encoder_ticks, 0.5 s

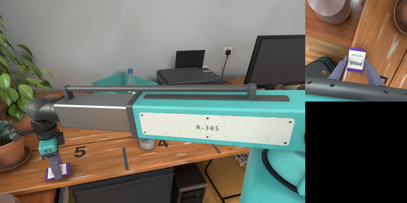R joints -14 81 202 0 -81 -40, 741 174 41, 0 0 -100, 81 -59 0, 54. Torso joints 645. Camera 196 428 622, 43 -76 -49, -86 -51 3
1888,2967,202,2051,1129,1593,54,645

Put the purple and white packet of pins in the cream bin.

1952,3012,171,2046,1086,1589,52,645
